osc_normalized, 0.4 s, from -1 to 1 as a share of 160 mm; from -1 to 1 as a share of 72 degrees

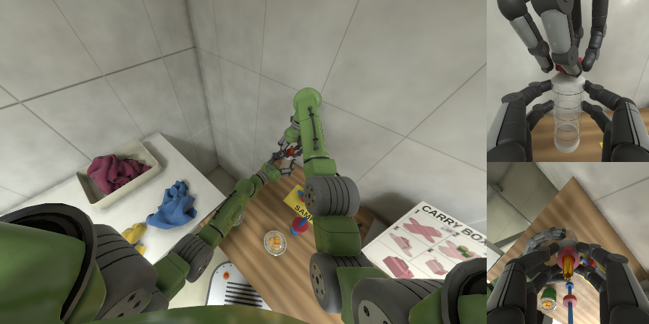R 602 -142 207, 0 0 -100, 18 -98 0, 24, tips 19 -20 145, 18 20 146, -18 15 143, -18 -16 145. L 603 -143 153, 71 -70 0, -70 -71 0, 40, tips 19 28 146, 18 -28 146, -18 -28 146, -18 28 146. Base. Camera 108 9 758, 60 7 -80, 12 -99 0

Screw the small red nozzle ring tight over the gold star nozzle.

[-0.002, 0.002, 0.001, 0.000, 0.001, 0.702, 0.50, 0.001, -0.002, 0.009, 0.000, 0.011, 0.003, 0.000, 0.020, 0.009, 0.000, -0.013, 0.003, -0.003, 0.001, -0.003, -0.001, -0.001, -0.079, 0.60, -0.001, -0.007, -0.001, 0.006, 0.014, -0.001, 0.000, 0.000, 0.000, 0.000, -0.012, -0.006, 0.000, 0.000, 0.000]
